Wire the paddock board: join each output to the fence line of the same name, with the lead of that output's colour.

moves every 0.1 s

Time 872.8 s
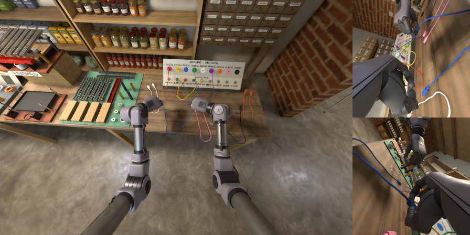C563 R522661355474579556410459515002t515534608i522557610m505545562r488544555l472541550e550643248 L467657355496582557409521464000t515467609i521450609m505456574r489460566l473462560e456644245 E500563

R494476498487505505500 L510476491486500489500t500494500
R494473498485506505500 L509476491486500489500t500495500
R493472497484506506500 L509477490485500489500t500495500
R492472497484506506500 L509477491486500489500t501497498i500503498
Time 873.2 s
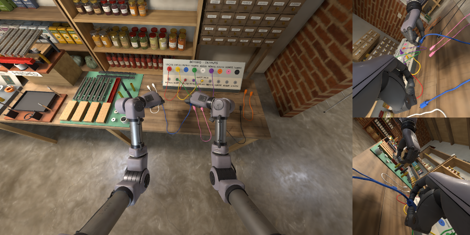C563 R519650353471587540416457532002t515534608i522557610m505545562r488544555l472541550e546641252 L471647350510592538413527458000t515460609i521449610m505456574r489460566l473462560e455641251 E500563

R493473497484506506500 L510478491486500489500t501495496i499506496m500500497r500500497l500500497
R494472498485506506500 L510478490486500489500t501498498i500503498
R493472497484506506500 L510477490485499488500m500500497r500500497
R493472497484506506500 L509478490485499488500m500500497r500500497l500500498
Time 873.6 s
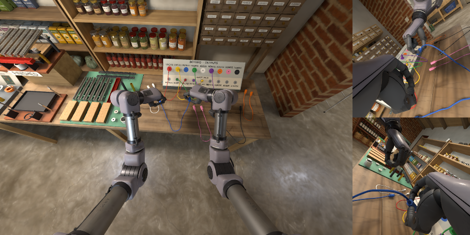C563 R516638351466591522423459549002t515534608i522557610m505545562r488544555l472541550e543636258 L476638344525595519419531451000t515460608i521450609m505456571r489460563l473462557e453637256 E500563

R493473497484506506500 L509479491486500489500m500500497l500499498
R495476498486506506500 L509482492488500490500t500498499i500502499r500499498
R496480498489505505500 L507485493490500492500
R496485498491503503500 L505489494492500494500
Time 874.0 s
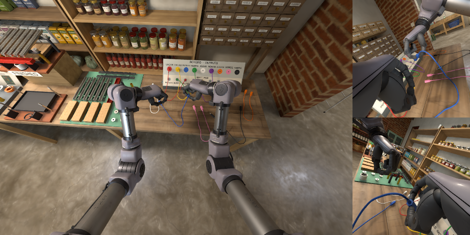C563 R513628349459591507431464563002t515534608i522557610m505545562r488544555l472541550e542632263 L480630340539592502423533445000t515460608i521450609m505456568r488459561l473461555e450635260 E500563

R497489498493502502500 L503491496494500495500t501499499
L502495499
R500499500
hold
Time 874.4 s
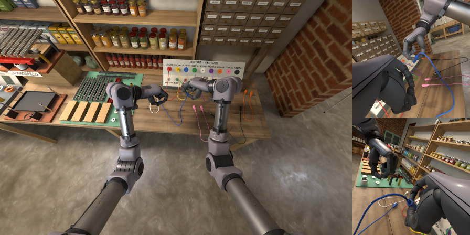C563 R512625349458591502433467567002t515534608i522557610m505545562r488544555l472541550e542630264 L481627339542590497425533443000t515461608i521450609m505456568r488459560l473461555e449634261 E500563

hold
R503498489 L497501501502500502500i500501499
R507496478 L494502502505499504500t500502500i500497500m500500501r500501501l500500501
R510496471 L492503503506499506500t500508501i501489501m500500504r500501504l500501503
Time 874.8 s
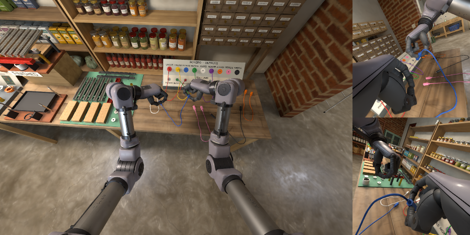C563 R514624344458591503433467567002t515534608i522557610m505545562r488544555l472541550e542633262 L480628340540592500424533444000t515461608i521450609m505456569r488459561l473461555e449635260 E500563

R510497471t503512494i499489494m500500501r500499500l500499501 L491503504507499507500t500512501i501485501m500500506r500501505l500501504
R508502478505497498500t503514493i499487493 L490502506509499508500t500510500i501487501
R506508486510494495500t504516492i499485491 L488503506511499509500t500505500i500494500r500500502l500500502
R503513494512492493500t504515492i499486491 L487504505511499510500
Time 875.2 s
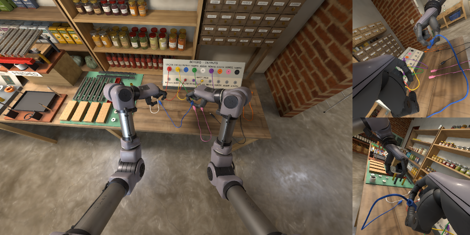C563 R517625335461592508429465561002t515534608i522557610m505545562r488543555l472540551e544638255 L475629342529595513421531447012t515472608i523434610m505456574r489460566l473462559e450635260 E500563

R501515500514491493500t503510495i499491495l500501499 L486504505511499510500
R500516503515491493500 L487504506511499510500
R501516503514491492500 L487504506511498510500
R501516503514492492500 L487505506511498510500
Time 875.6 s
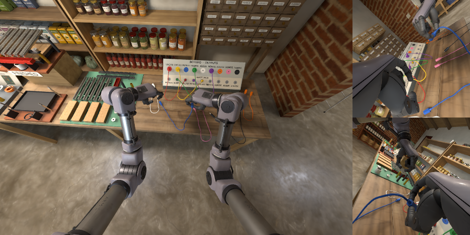C563 R518632336469592523418462543002t515534608i522557610m505545563r488543555l472541550e543641251 L469631346515595529418528450012t515473609i523435610m505456574r489460566l473462560e452637257 E500563

R500516502515492493500 L487505506511499510500
R500517502515491493500 L487505505511499510500
R501517502514491492500 L487504506511498510500
R501516503515492492500 L488505506511498510500
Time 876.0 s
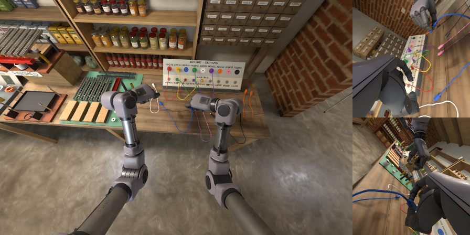C563 R519639338476589539410465524002t515534608i522557610m505545563r488543555l472541550e542643247 L463633349500590545415524453012t515473609i523435610m505456574r489460566l473462560e454639254 E500563

R501517503515492493500 L487505506511499510500
R501517503515492493500 L487505506511499510500
R501517503515491492500 L487505506510498510500
R501517503515491492500 L488505506511498509500
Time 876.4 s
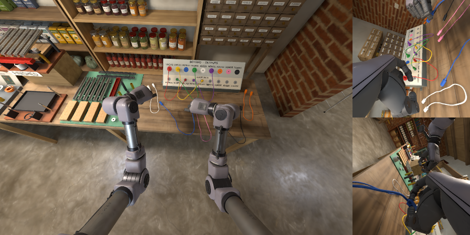C563 R519646340479580556404472504002t515534608i522557610m505545563r488543555l472541550e542645243 L456635352487580558413519455012t515473609i523435610m505456574r489460566l473462560e455641250 E500563

R501517503514492493500 L488505506510499509500
R501515502512493494500 L490504504508499507500
R501512502511494494500 L493503503506499505500
R501509502509495495500 L495502503505500504500
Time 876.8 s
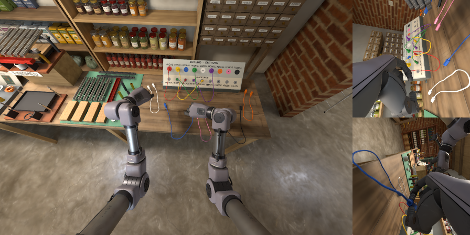C563 R520652341480571568402482489002t515534608i522557610m505545563r488543555l472541550e543647239 L452636354478571567412515455012t515473609i523435610m505456574r489460566l473462560e455643246 E500563

R501508501506496497500 L495502503504500504500
R500504501503498499500
hold
R500500500
hold
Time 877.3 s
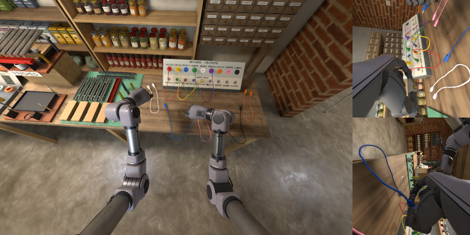C563 R520654342479567571402486485002t515534608i522557610m505545563r488543555l472541550e543647238 L450636355476567570411514456012t515473609i523435610m505456574r489460566l473462560e454644245 E500563

hold
B499494506
B498482517
R502500500500500499500 B496469530
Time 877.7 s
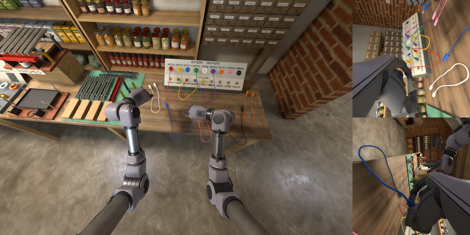C563 R519654342479567571402486485002t515534608i522557610m505545563r488543555l472541550e542647238 L450636355476567570411514456012t515473609i523435610m505456574r489460566l473462560e454644246 E500563

B495457540
B494448549
B494442556
B494438559
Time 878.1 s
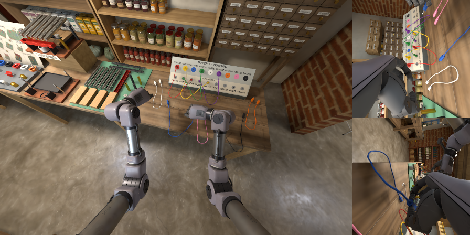C563 R520654342480567571402487485002t515534608i522557610m505545563r488543555l472541550e540647238 L450636355476567570411514456012t515473609i523435610m505456574r489460566l473462560e452644247 E500563

B495437560
B495438559
B495441556
B495449548
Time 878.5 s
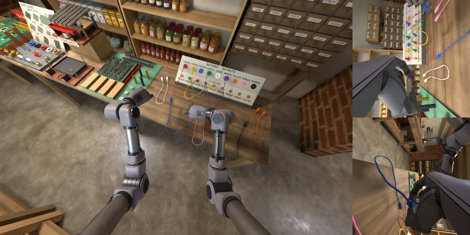C563 R520654342480567571402487485002t515534608i522557610m505545563r488543555l472541550e541647238 L451636355476567570411514456012t515473609i523435610m505456574r489460566l473462560e452644246 E500563

B495459539
B496471528
B498484516
hold
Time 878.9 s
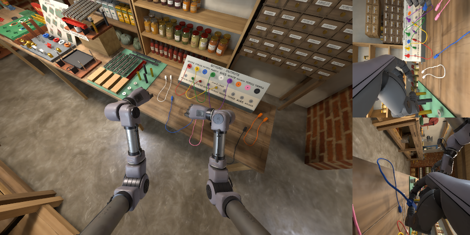C563 R520654342480567571402487485002t515534608i522557610m505545563r488543555l472541550e542647239 L451636355476567570411514456012t515473609i523435610m505456574r489460566l473462560e454644245 E500563

hold
hold
hold
hold
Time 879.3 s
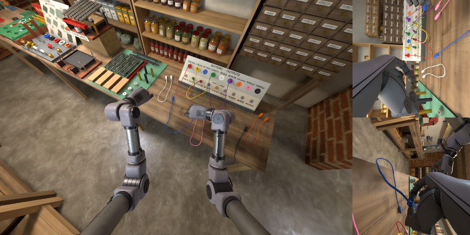C563 R520654342480567571402487485002t515534608i522557610m505545563r488543555l472541550e543647239 L450636355476567570411514456012t515473609i523435610m505456574r489460566l473462560e454644245 E500563

hold
hold
L506506502500502500500
L514514504500505500500
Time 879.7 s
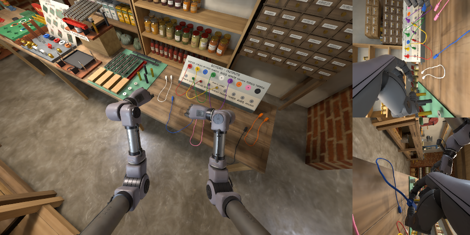C563 R520654342480567571402487485002t515534608i522557610m505545563r488543555l472541550e543647238 L452638356477567570410514458012t515473609i523435610m505456574r489460566l473462560e455644245 E500563

L523523506500509500500
L530531508500512500500
L533534509500513500500
L534535510501513500500
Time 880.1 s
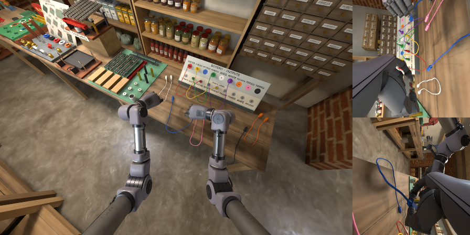C563 R520654342480567571402487485002t515534608i522557610m505545563r488543555l472541550e543647238 L465651359489567573404513474012t515473609i523435610m505456574r489460566l473462560e458644244 E500563

L535535511501513500500
L534534513500512500500
L533530520500509500500
L532526527500507500500
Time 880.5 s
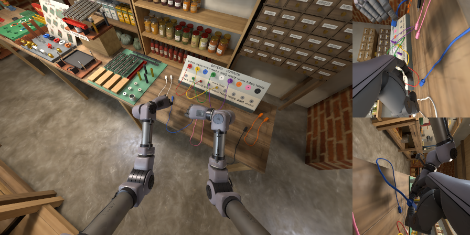C563 R520654342480567571402487485002t515534608i522557610m505545563r488543555l472541550e543647238 L481665367501567574401513489012t515473609i523435610m505456574r489460566l473462560e460640249 E500563

L531521534
L527518536
L519517530
L509517521
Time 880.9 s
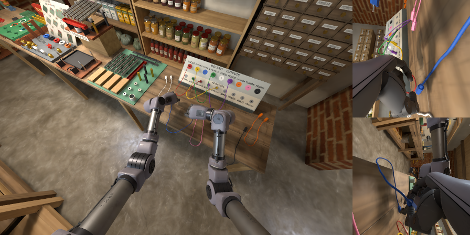C563 R520654342480567571402487485002t515534608i522557610m505545563r488543555l472541550e543647238 L491674380502567574401513491012t515473609i523435610m505456574r489460566l473462560e462629264 E500563

Rt504510495i499490494l500499501 L503518513
L500515509
L500509505
hold
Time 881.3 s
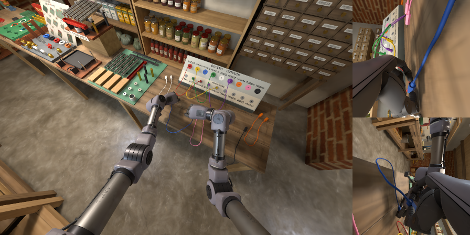C563 R520654342480567571402487485002t516533608i522557610m505545563r488543555l472540551e543647238 L492679383502567574401513491012t515473609i523435609m505456574r489460566l473462560e460622271 E500563

hold
L499501499i500499501
Lt500497500i500501501
Lt500494500i499504501
Lt500495500
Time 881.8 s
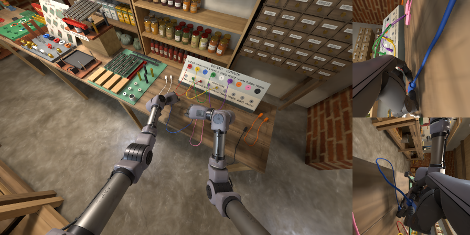C563 R520654342480567571402487485003t516533608i522557610m505545563r488543555l472540551e543647238 L491679383502567574401513491007t515469609i522437610m505456574r489460566l473462560e460622271 E500563

L499501499500500500500i499505500
Lt500498500i499505500
L499502499i499505500
Lt501499498i500503498
Lt502491495i499510494m500500497r500500498l500500498
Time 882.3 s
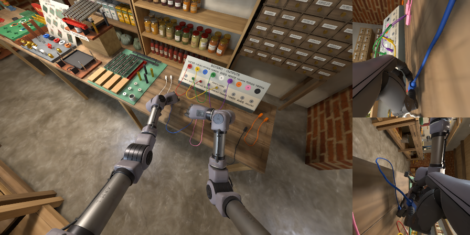C563 R520654342480567571402487485003t516533608i522557610m505545563r488543555l472540551e543647238 L492679383503567574401514491004t515467609i522441610m505456574r489460566l473462560e460622271 E500563

L499501499t503484491i499515490r500500497
L499493495t503482490i499517489m500500497l500500497
L498485490t503483492i499516491m500500497r500500497
R497496500497502502500 L493481483t503488495i499511494m500500497r500500497l500500498
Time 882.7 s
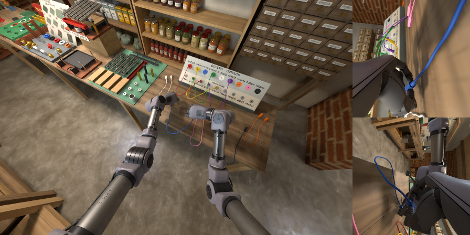C563 R520654342480567571402487485003t516533608i522557610m505545563r488543555l472540551e543647239 L491676381502567574401513491001t513465607i522443608m505456571r489460563l473462557e461626267 E500563

R494492502493504504500 L485480476t504492497i500508496m500500497l500500498
R491490503490505505500 L478481471499500499500t504490496i499510495m500500497r500500497l500500498
R490489503488506506500 L475481469497499498500t504488494i499512493m500500497l500500498
R489486504486507506500 L476478471492498496500t504485493i499514492m500500497r500499497l500499498
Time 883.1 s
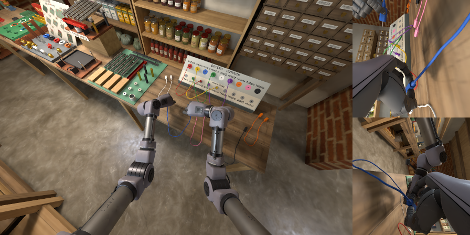C563 R516650342479575563403478494003t516533608i522557610m505545563r488543555l472540551e540645242 L483667369503568573402515490001t514466608i522443609m505456567r489460559l473462554e460637254 E500563

R488484505485508507500 L479475474487498493500t504483491i499516490m500500497l500499498
R488484506485508508500 L484474481485498492500t505482490i499517488r500499498l500499498
R488484505485508508500 L487475485484498491500t505482490m500499498r500499499
R488484504485508507500 L489475487483498491500t505480490i498519488r500499499l500499499
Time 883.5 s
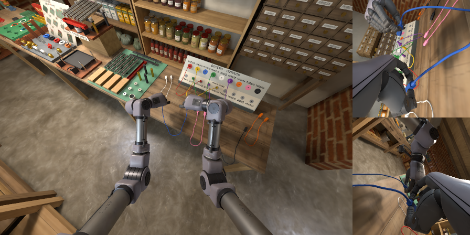C563 R511644344477585547406468512003t516533608i522557610m505545563r488543555l472540551e535641248 L476657359509581558404523483001t514465608i522443609m505456564r488458557l473461552e455640253 E500563

R488484505485508508500 L489476488483497491500r500499499
R488485505485508508500 L489476488484497491500
R488485505485508508500 L489477488484498491500
R488485505485508508500 L489477487484498491500
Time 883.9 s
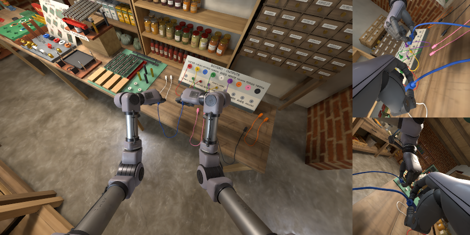C563 R506637345471591530413462531003t516533608i522557610m505545563r488543555l472540551e532636254 L471647353518591537408529473000t513464608i522443610m505455563r488457556l472460551e448638257 E500563

R488486505485508507500t501510495i499491495 L489478488484498492500
R489486504485508507500 L489478488484498491500
R489486504485508508500 L489478488484497491500
R489486504485508508500 L489478488484497491500t507481489i499519486
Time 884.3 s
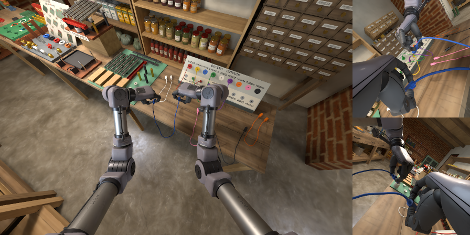C563 R500631347463592513422462550002t514534608i522557610m505545563r488543555l472540551e530632259 L467638347529594516414533462000t513464608i522443610m505455563r488457556l472460551e439635261 E500563

R489486504485508507500 L490478488485498491500
R491488504488506506500 L491481489486498492500
R493492503491505505500 L492485491488498494500
R495494502493504504500 L494489493491499495500
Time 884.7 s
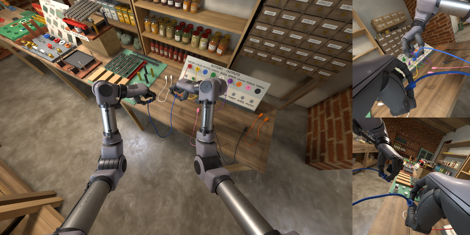C563 R496626348455589500431465564002t514534608i522557610m505545563r488543555l472540551e529628263 L463629341539592498419533452001t513465608i522443610m505455563r488457556l472460551e430632263 E500563

R495495501494503503500 L496492495494500496500
R497496501496502502500
hold
hold
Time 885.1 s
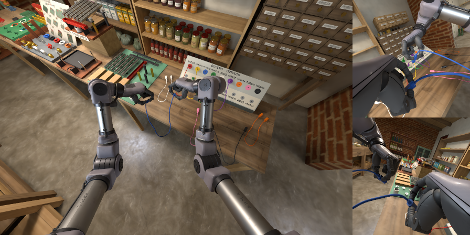C563 R495625348452588496435467568002t514534608i522557610m505545563r488543555l472540551e529627264 L462627340542590493420533450001t513465608i522443610m505455563r488457556l472460551e428631263 E500563

L500500500
hold
B501501499
B506503494
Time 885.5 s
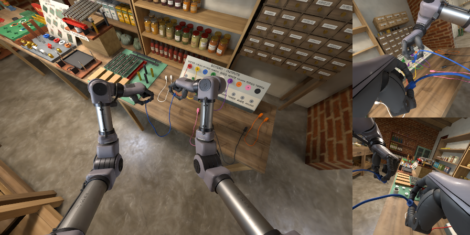C563 R495625348452588496435467568002t514534608i522557610m505545563r488543555l472540551e529627264 L462627340542590493420533450001t513465608i522443610m505455563r488457556l472460551e427631263 E500563

B517506486
B530510475
L500498504500500500500 B541513466
B549516459
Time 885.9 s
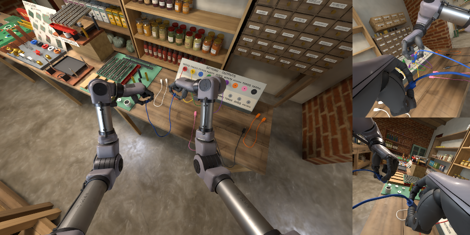C563 R495625348452588497435467568002t514534608i522557610m505545563r488543555l472540551e529627264 L462627340542590493420533450001t513465608i522443610m505455563r488457556l472460551e428631263 E500563

B556518454
Rt504510496 B561519449
Lt508481490i499520485 B562519448
B559519450
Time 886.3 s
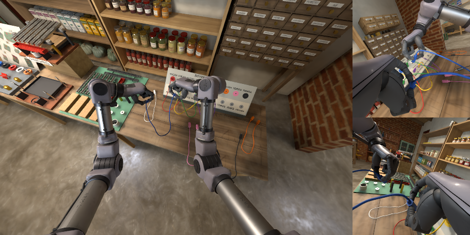C563 R495625348452588497435467568002t515534608i522557610m505545563r488543555l472540551e529627263 L462627340542590493420533450001t513465608i522443610m505455563r488457556l472460551e428631263 E500563

B554518454
B547515460
B539512467
B528509476
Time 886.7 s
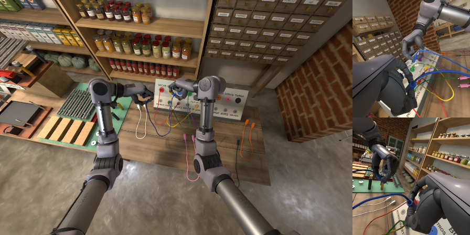C563 R495625348452588497435467568002t515534608i522557610m505545563r488543555l472540551e529627263 L462627340542590493420533450001t514465608i522443610m505455563r488457556l472460551e428631263 E500563

B516506487
hold
hold
L501501498500499500500
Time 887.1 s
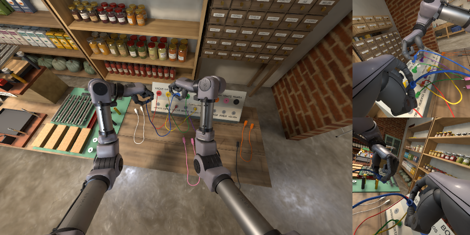C563 R495625348452588496434467568002t515534608i522557610m505545563r488543555l472540551e529627264 L462627340542590493420533450001t514465608i522443610m505455563r488457556l472460551e428631263 E500563

hold
hold
hold
hold
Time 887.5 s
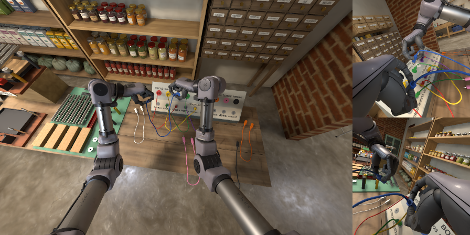C563 R495625348452588497434467568002t515534608i522557610m505545563r488543555l472540551e529627264 L463627340542590493420533449001t514465608i522443610m505455563r488457556l472460551e428632263 E500563

hold
hold
hold
B501500499
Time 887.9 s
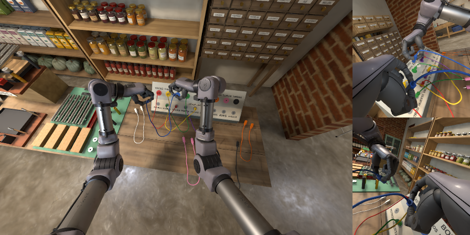C563 R495625348452588497434467568002t515534608i522557610m505545563r488543555l472540551e529627264 L463627340542590493420533449001t514465608i522443610m505455563r488457556l472460551e428632263 E500563

B503500498
B503500498
hold
hold
